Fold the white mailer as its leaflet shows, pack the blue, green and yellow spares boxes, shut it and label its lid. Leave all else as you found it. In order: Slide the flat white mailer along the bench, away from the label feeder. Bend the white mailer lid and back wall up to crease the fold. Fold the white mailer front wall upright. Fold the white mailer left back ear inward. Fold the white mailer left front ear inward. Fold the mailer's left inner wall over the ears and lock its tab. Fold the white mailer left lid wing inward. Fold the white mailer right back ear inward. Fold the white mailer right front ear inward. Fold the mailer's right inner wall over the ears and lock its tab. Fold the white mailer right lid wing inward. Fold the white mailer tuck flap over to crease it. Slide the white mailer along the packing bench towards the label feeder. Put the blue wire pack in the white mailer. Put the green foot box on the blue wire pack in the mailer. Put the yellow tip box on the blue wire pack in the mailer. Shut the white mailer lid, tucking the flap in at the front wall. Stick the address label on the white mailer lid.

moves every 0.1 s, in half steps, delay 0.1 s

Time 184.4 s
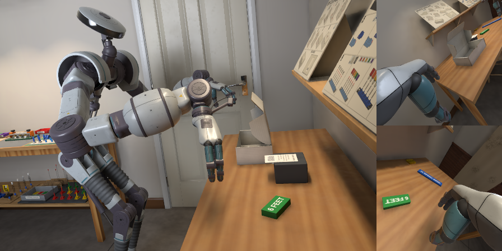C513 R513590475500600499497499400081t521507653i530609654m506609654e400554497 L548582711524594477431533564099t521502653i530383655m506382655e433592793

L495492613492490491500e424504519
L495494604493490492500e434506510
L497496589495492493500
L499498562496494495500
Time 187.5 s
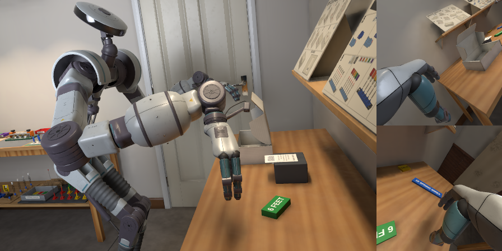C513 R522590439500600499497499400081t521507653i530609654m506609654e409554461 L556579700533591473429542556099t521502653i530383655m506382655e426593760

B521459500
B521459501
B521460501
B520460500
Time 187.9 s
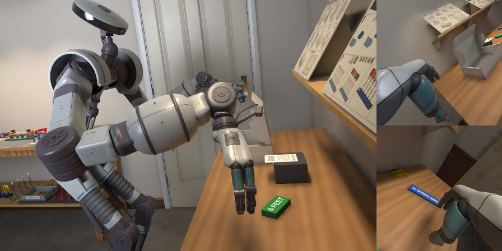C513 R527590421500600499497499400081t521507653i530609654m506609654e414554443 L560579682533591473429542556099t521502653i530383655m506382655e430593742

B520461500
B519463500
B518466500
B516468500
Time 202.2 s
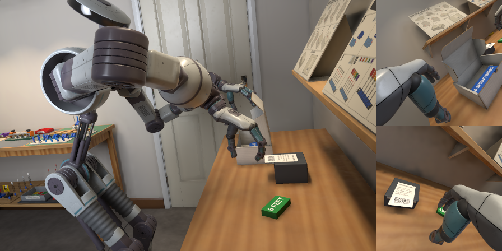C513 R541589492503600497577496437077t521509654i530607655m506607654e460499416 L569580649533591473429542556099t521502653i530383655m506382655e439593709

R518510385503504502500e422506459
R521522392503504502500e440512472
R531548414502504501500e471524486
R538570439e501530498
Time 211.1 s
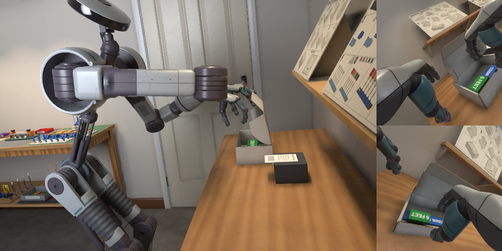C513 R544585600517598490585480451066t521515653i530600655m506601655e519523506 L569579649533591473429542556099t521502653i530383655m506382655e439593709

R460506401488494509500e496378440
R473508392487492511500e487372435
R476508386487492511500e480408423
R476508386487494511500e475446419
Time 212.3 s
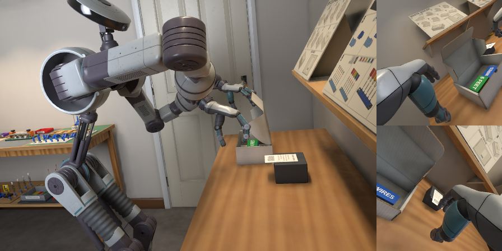C513 R537588532505595471593484467066t521515653i530600655m506601655e498494452 L569579649533591473429542556099t521502653i530383655m506382655e439593708

R522506386495496501500e431484416
R522504386494496503500e426486416
R522500386494496503500e423484421
R520502387495498504500e422490427
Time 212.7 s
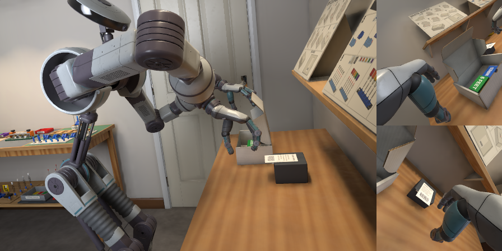C513 R541589509504594467594485470066t521515653i530600655m506601655e483491435 L569579649533591473429542556099t521502653i530383655m506382655e439593709

R520504387496498502500e422492432
R522500386495496501500e416512430 Le500498500
R518508385494496503500e412538428
R521498385495496501500e413526438
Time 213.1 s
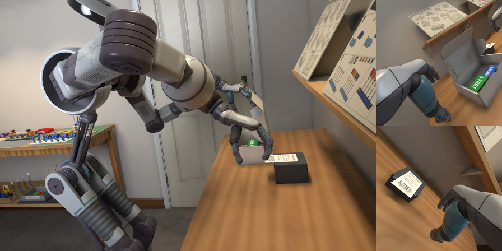C513 R545590486502593464595487473066t521515653i530600655m506601655e467493421 L569579649533591473429542556099t521502653i530383655m506382655e439593709

R518502385495498501500e421526449
R517504387494498503500e423532453
R520502387494496503500e425526459
R520502387495496501500e433514468
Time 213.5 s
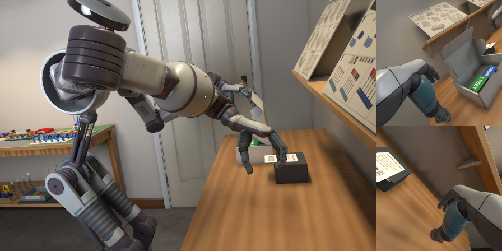C513 R549591463501592460596489475066t521515653i530600655m506601655e451498411 L569580649533591473429542556099t521502653i530383655m506382655e439593709

R518500385495496501500e437502473
R517504387495496501500e441518475
R520500387495496501500e443528479
R517504387494498503500e451524481 Le498496499
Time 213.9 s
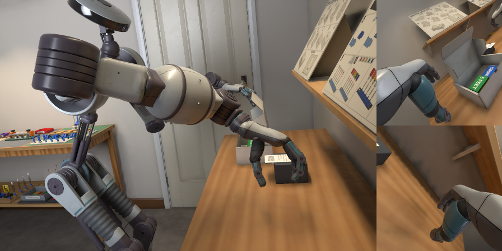C513 R553591440500590457597490478066t521515653i530600655m506601655e439502406 L569580649532591473428542556099t521502653i530383655m506382655e439593709

R519498384495498501500e463506488
R514514388495496504500e471508490
R521496388495496501500e470500492
R520496389495496501500e478502494
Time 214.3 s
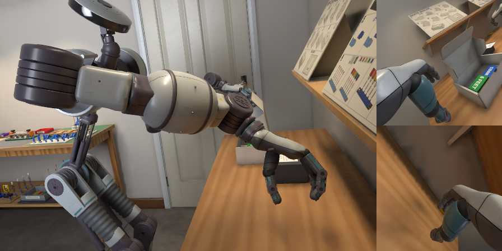C513 R557591417499589454598491481066t521515653i530601655m506601655e432502404 L569579649533591473429542556099t521502653i530383655m506382655e439593709

R519506388494496503500e492504498
R519518388e498506499
R534516393495498501500
R546530404495498501500
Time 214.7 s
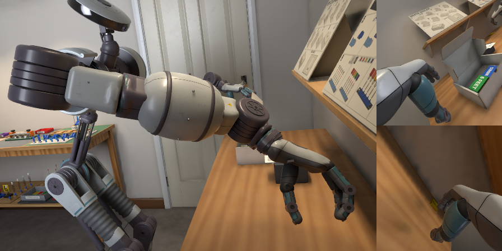C513 R562593394498587451598493483066t521515653i530601655m506601655e432503404 L569579649533591473429542556099t521502653i530383655m506382655e439593709

R559552423
R568560438e576522525
R567560453e575530527
R556550468e554542522
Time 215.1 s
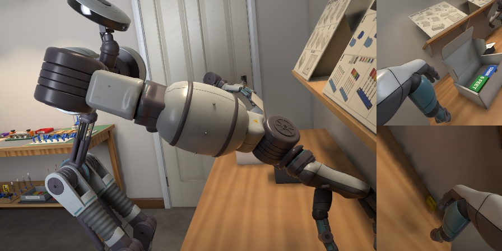C513 R574603379497586450598493483066t521515653i530601655m506601655e446507409 L569579649533591474429542556099t521502653i530383655m506382655e439593709

R531534483
hold
hold
R500500504
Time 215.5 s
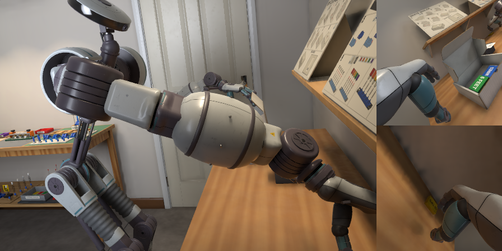C513 R578607377498586450598493483066t521515653i530601655m506601655e450511410 L569579649533591473429542556099t521502653i530383655m506382655e439593709

hold
hold
hold
R502502501
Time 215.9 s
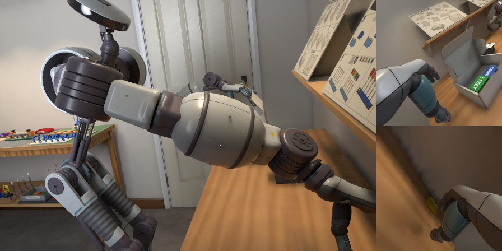C513 R578608377498586449598493484066t521515653i530601655m506601655e450512410 L569579649533591473429542556099t521502653i530383655m506382655e439593709

hold
hold
hold
R522512494
R546522488
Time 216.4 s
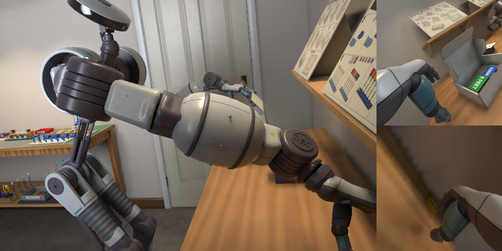C513 R579608377498586449598493484066t521515653i530601655m506601655e451512411 L569579649533591473429542556099t521502653i530383655m506382655e439593709

R565526484
R566522483
R552520486
R536520491
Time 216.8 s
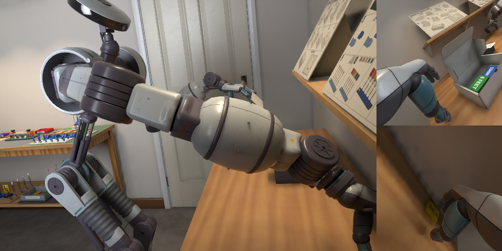C513 R589612375498586450598493484066t521515653i530601655m506601655e462516417 L569579649533591474428542556099t521502653i530383655m506382655e439593709

R517526494e527516521
R506530497
R501524498
hold
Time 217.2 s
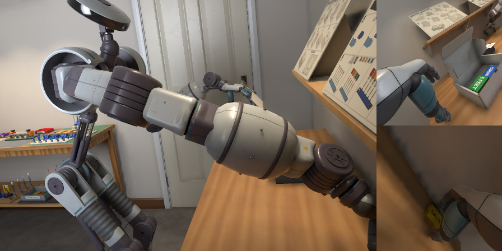C513 R594618373498586450598493484066t521515653i530601655m506601655e469521421 L569579649533591473429542556099t521502653i530383655m506382655e439593709

hold
hold
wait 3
R498498499
hold
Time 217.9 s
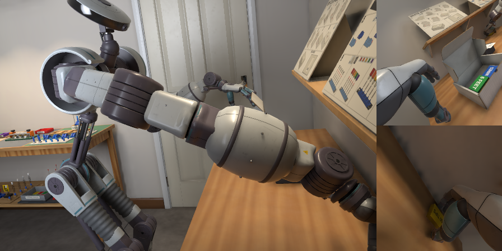C513 R594619373498586449598493484066t521515653i530601655m506601655e469521421 L569579649533591473429542556099t521502653i530383655m506382655e439593709

hold
hold
Rt500502500i500498500m500498500
R500502500t500505500i500495500m500494500
hold
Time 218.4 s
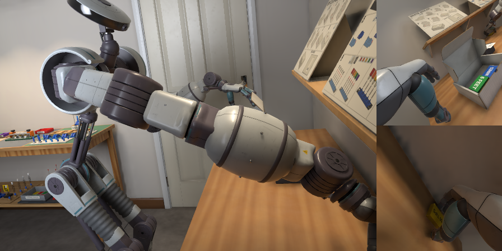C513 R594618373498586449598493484064t521515653i530600655m506600655e468521421 L569579649533591473429542556099t521502653i530383655m506382655e439593709

R500502500t500504500i500495500m500494500
Rt500504500i500494500m500494500
Rt500504500i500494500m500494500
Rt500504500i500494500m500494500
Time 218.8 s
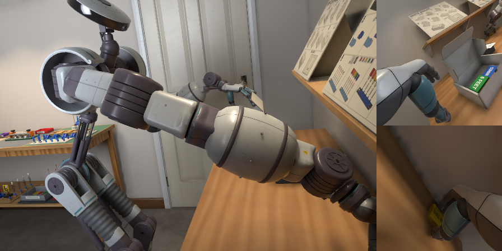C513 R594619373498586449598493484051t521521654i530592655m506592655e468521421 L569579649533591473429542556099t521502653i530383655m506382655e439593709

Rt500504500i500494500m500494500
Rt500505500i500494500m500494500
Rt500500499i500498500m500494500
Rm500494499
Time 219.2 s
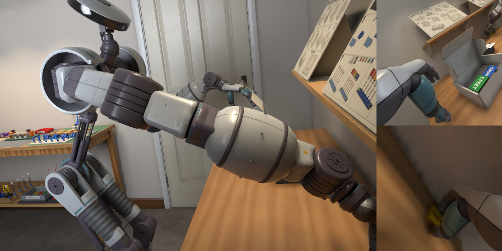C513 R594619373498586449598493484041t521524654i530587655m506584655e468521421 L569579649533591473429542556099t521502653i530383655m506382655e439593709

Rm500494499
Rt500502500i500497499m500499499
Rt500507500i500495499
Rt501511499i499493498m500498499
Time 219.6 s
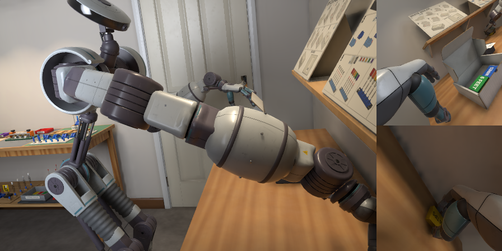C513 R594619373498586449598493484041t521522653i530586655m506581654e468521421 L569579649533591473429542556099t521502653i530383655m506382655e439593709

Rt501513498i499492498m500497499
Rm500496499
R496488502
R488470505
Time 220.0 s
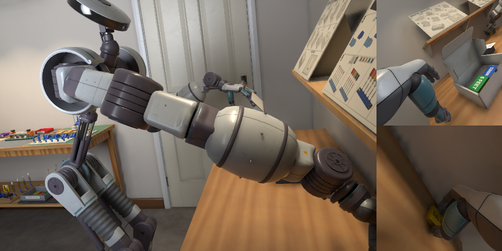C513 R594619373498586449598493484038t521524653i530585654m505581654e468521421 L569579649533591473429542556099t521502653i530383655m506382655e439593709

R466458510m501496499
R440460520e433460456
R420462534e413460450
R415458550e405466452
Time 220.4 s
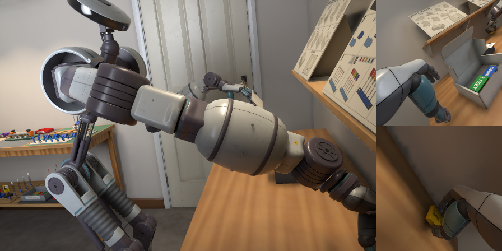C513 R586611376498586449598492484038t521524653i529585654m506581655e455514413 L569580649533591473429542556099t521502653i530383655m506382655e439593709

R421454565e410472460
R434448575e425470470
R442448584e439472478
R448448590e453476485
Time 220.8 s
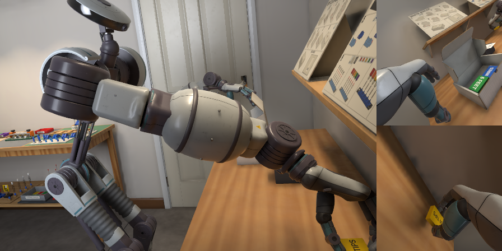C513 R572603387499586449598492484038t521524653i529585654m506581655e442510407 L569579649533591473429542556099t521502653i530383655m506382655e439593709

R450456594e465482489
R455464598e476488493
R463472603e486488496
R471480610e503490502
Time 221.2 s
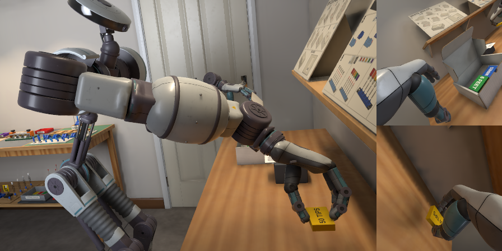C513 R561593408499586449598492484038t521524653i529585654m506581655e433505404 L569579649533591473429542556099t521502653i530383655m506382655e439593709

R475494615e524492507
R478500617e533498510
R479500615e539500513
R484492616e546492517 Le500496500
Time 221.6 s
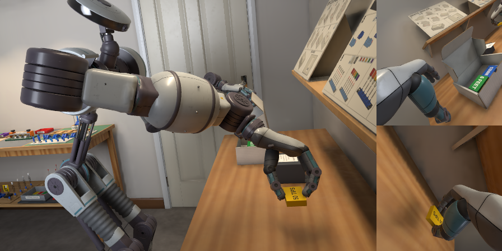C513 R555591431498586449598492484038t521524653i529585654m506581655e438505406 L569580649533591473428542556099t521502653i530383655m506382655e439593709

R479502615e555494520
R479504615e560500523
R484490616e563494527
R479498615e570498534
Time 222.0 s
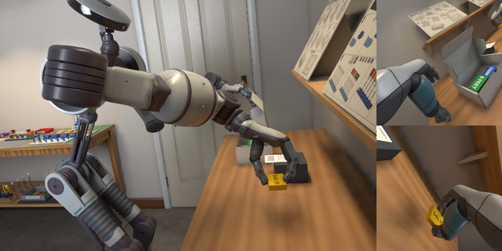C513 R551590454499586449598492484038t521524653i529585654m506581655e450504410 L569579649533591473429542556099t521502653i530383655m506382655e439593709

R479498615e570498534
R479496615e577496542
R478498617502502501500t500511499i501492499e580500546
R479496615e584500555
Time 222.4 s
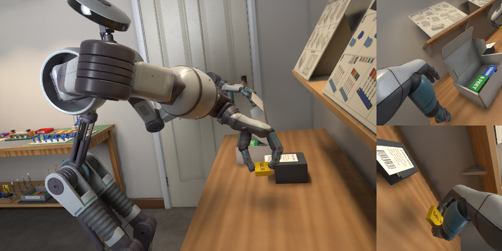C513 R547590477498586449598492484038t521524653i530585654m506581655e465504418 L569579649533591474428542556099t521502653i530383655m506382655e439593709

R478500617e584504558
R479496615e585508568
R478496617e585510572
R478496617e584512579
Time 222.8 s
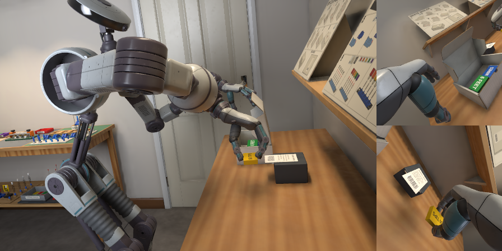C513 R542589500498586450598492483038t521524653i531585655m506581655e482505431 L569579649533591474429542556099t521502653i530383655m506382655e439593709

R476496618e583514585
R476496618e583494597
R475496619e585456616
R477492619e582418633
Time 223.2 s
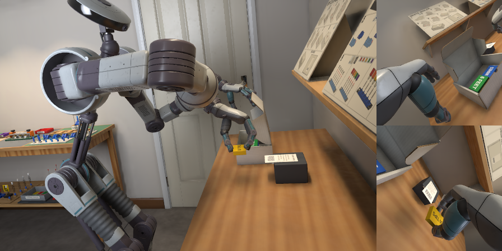C513 R537588524498586450598492483038t521524653i531585655m506581655e499503451 L569579649533591474428542556099t521502653i530383655m506382655e439593709

R479494620e574406652
R482494619e560428644
R492492618e548470625
R504502613e540508614
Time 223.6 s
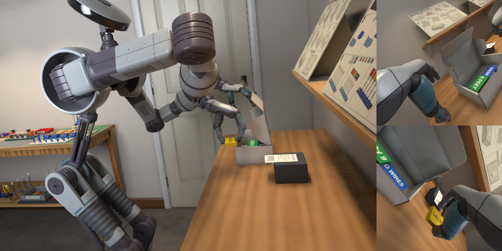C513 R533587548498586449598492483038t521524653i531585655m506581655e511490480 L569579649533591474429542556099t521502653i530383655m506382655e439593709

R525504609502502501500e534522601
R545506602e526520594
R560510595502500501500e520520585
R568514586e517544570
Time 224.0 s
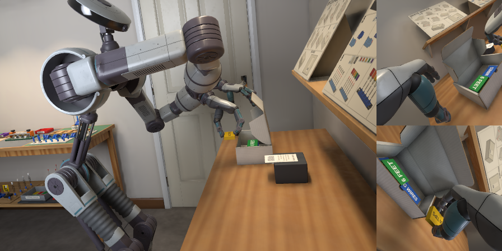C513 R539588569497586449598493482038t521524653i531585655m506581655e517494500 L569579649533591474428542556099t521502653i530383655m506382655e439593709

R574528564t502512498i499493498m499495498e514590536
R578552529e509622505
R574574499501500498500e502604497
R560596484e498592492
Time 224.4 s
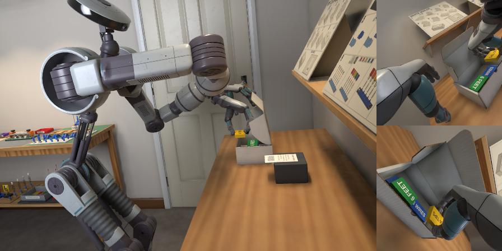C513 R552593581496586449598494482038t521524653i530585655m505581655e519508505 L569579649533591473429542556099t521502653i530383655m506382655e439593709

R541596482e495576493
R523586484e494564494
R511556488e496534495
R504530493
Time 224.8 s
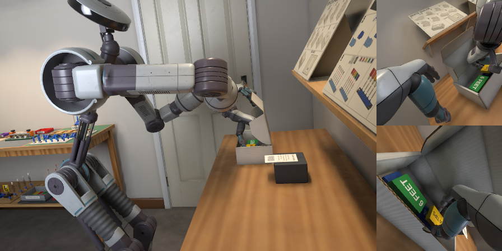C513 R562612578496586449598493481038t522524653i530585655m505581655e518525505 L569579649533591473429542556099t521502653i530383655m506382655e439593709

hold
hold
hold
R499500497t500509499i500494499m501497499 L505502499494498503500t500498500i500501500m500502500
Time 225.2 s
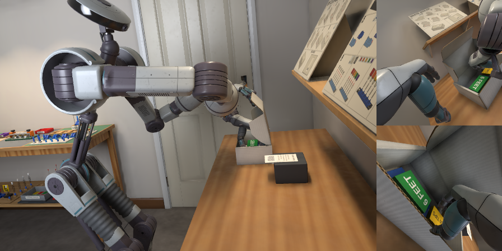C513 R562614578497586450598493482038t521524653i530585655m505581655e518525505 L569579649533591473429542556099t521502653i530383655m506382655e439593709

Rt500503500i500498500m500499500 L514504496484496507500t500495500i500505500m500505500
R501498498t500499500i500501500m500501500 L519506495478496510500t500492500i500508500m500508500
L521506496477496512500t500490500i500510500m500510500
R500496500t500499500i500501500m500501500 L521506496476494514500t500489500i500510500m500511500
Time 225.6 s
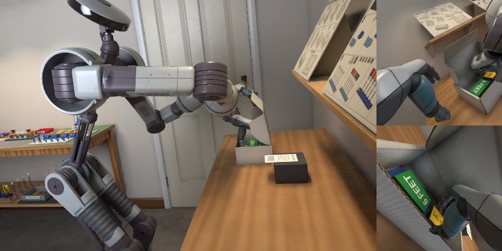C513 R562614578497586450598493482040t521523654i530586655m505581655e518525504 L571580648529589466426544551090t521497653i530387655m506387655e440595707

R497486501m500502500 L522504494474494513500t500493500i500504500m500502500
R489448507t500497500i500503500m500504500 L522506494474494513500t500501500m500501500
R480412514502502497500t500494500i500508500m500509500e503454495 L523506492474494513500t499500500i500502500m500502500
R472402512507506488500t500492500i500510500m500514500e502450485 L520508493474494513500t500497500m500502500
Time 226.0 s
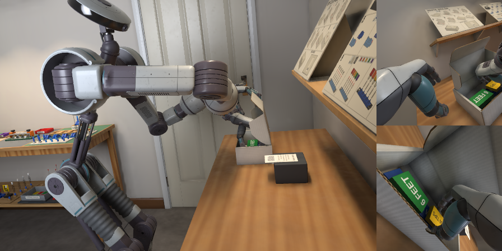C513 R560607579497587450598493482045t521521654i530589655m505585655e519521503 L576581646522584450419544539074t522489653i530395655m506394655e445598702

R469414501515512479500t500491500i500511500m500515500e498460476 L520508493474494513500t501485499i500509499m500505499
R472432493518514473500i500508500m500511500e497458473 L522508494474494513500t500499500i500501500m500501500
R478438490519516472500t500497500e498444480 L523506492474494513500t500502500
R471450490516514477500t500501500e498438487 L522510494474494513500
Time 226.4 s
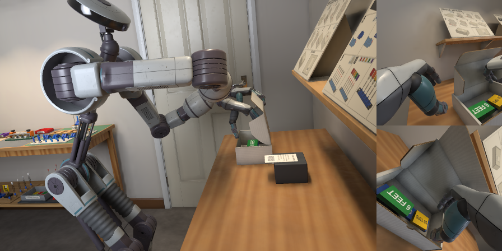C513 R555591579508591459594480473069t521512654i530601655m505601655e518511499 L580582644517575436414543527063t522482653i530400654m506398654e448602697

R461452491513512482500m501501500e497430494 L520508493474494513500
R440452495509506492500e494406503 L520508493474492513500
R427448495508500498500t500501500e488386509 L521508491474492513500
R440434495515494506500e479398476 L520508493474494513500
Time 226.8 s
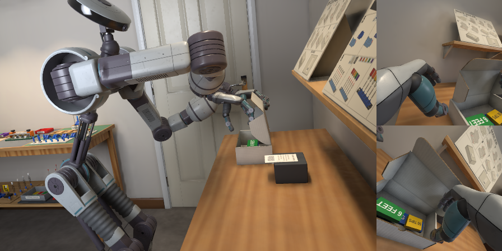C513 R546581578516593467590472465069t521513654i530602655m506602655e517493498 L584583642513563423409539516068t521486653i530398655m506397655e450605692

R468424495522490513500e473434431 L520512493474494513500
R496414495530488515500e468464400 L521506491474494513500
R505420496534486517500e466484395 L522512490474494513500
R511416497535486516500e462490395 L522506490474494513500
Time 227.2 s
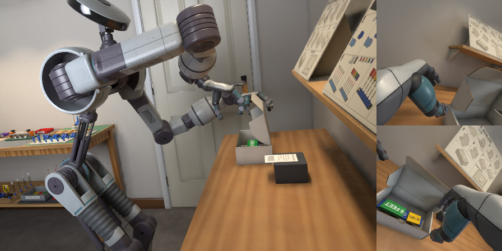C513 R540566578511598484593484468069t521513654i530602655m506603655e511483482 L588584640511549413405532506068t521486653i530398655m506397655e452609686

R514416499535486516500e460496401 L519510490474494513500
R530420501536486514500e464520410 L515510486477494512500
R550426497537488512500e468538416 L510510478478494510500
R580442493536492509500 L505508468483496509500
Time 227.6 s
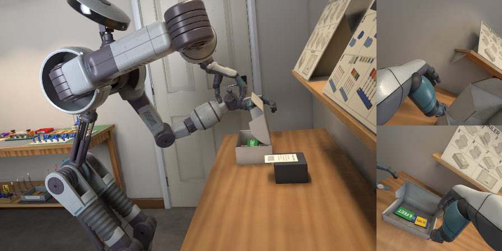C513 R544550579501600508597501475069t521513654i530602655m506603655e504486465 L591585637511534407403524497068t521486653i530398655m506397655e453612680

R602452495533496507500 L497502461488496505500
R613472496529498505500 L489506459
R615478497528498504500e502542489 L485504459
R609492496524500502500e503534495 L483502462
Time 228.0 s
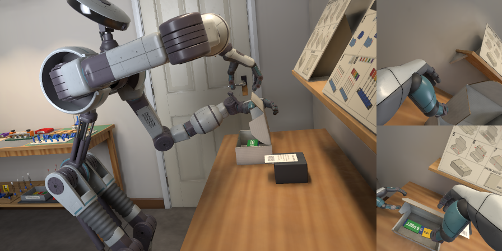C513 R563541579495596529597511479069t521513654i530602655m506603655e502494459 L591586629512528405402520493068t521486653i530398655m506397655e451615675

R597510496520500502500 L484502468
R573532498514500499500 L490496481
R549558499
R534568501 Lt500501500
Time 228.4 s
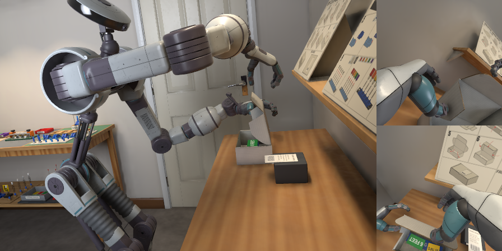C513 R580544579493591540597515481069t521513654i530602655m506603655e504502460 L588586624512528405402520493068t521486653i530398655m506397655e449616674

R527562502e507530508
R515540502e502516501
R504518500 L500500500
hold
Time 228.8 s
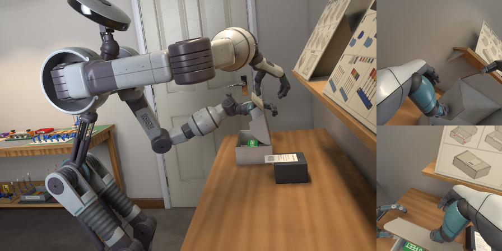C513 R585554580494591540597515481069t521513654i530602655m506603655e505506461 L588586624512528405402520493068t521486653i530398655m506397655e449617674

hold
hold
R487504502
R472508505 L497502501
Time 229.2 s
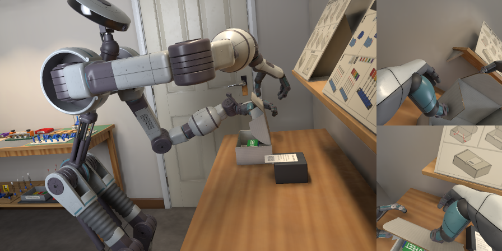C513 R584554580494591540597515481069t521513654i530602655m506603655e505506461 L588586624512528405402520493068t521487653i530398655m506397655e449616674

R462512506 L493504500
R461512507 L490508501
R455518511501500503500 L487512502
R450524515e494506490 L486514504
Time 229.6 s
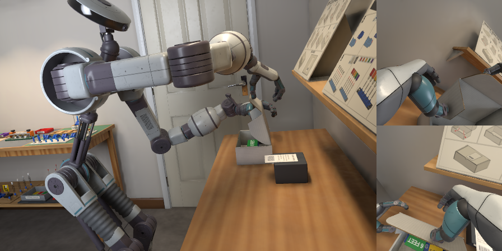C513 R577557581494591540597515481068t521514654i530602655m506603655e504508459 L587587624512528405402520493069t521487653i530398655m506397655e447617674

R446530513e495508493 L486518504
R446532513t501500500e498512496 L486520504
R446540513e497520494 L487522502
R451542513e497522494 L487522502
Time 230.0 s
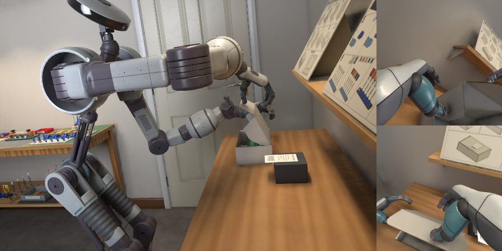C513 R566563583494591541597515481067t521514653i530602655m506603655e503511457 L584591625512528405402520493069t521487653i530398655m506397655e443618673

R454538512499500497500e498520496 L490522501
R456538512496500491500e500520500 L492524502
R462536510496500486500t500498500e500518500 L495520501
R470530508495500485500t500498499 L495514501
